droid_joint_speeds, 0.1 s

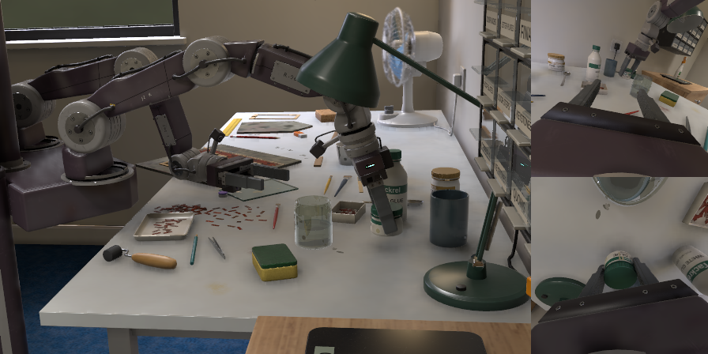R joints 52 58 53 6 52 161, 442 -633 55, 25 -17 -95, 59 81 1, 58. L joints -43 68 96 146 76 10, 404 -325 82, 25 -97 -1, -97 -25 1, 80. Torso joints 513. Camera -511 -1544 501, 57 78 -26, 80 -60 -4

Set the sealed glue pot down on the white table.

[0.01, 0.10, 0.05, 0.02, -0.16, -0.04, 0.57, 0.00, 0.00, 0.00, 0.00, 0.00, 0.00, 0.27, 0.000]
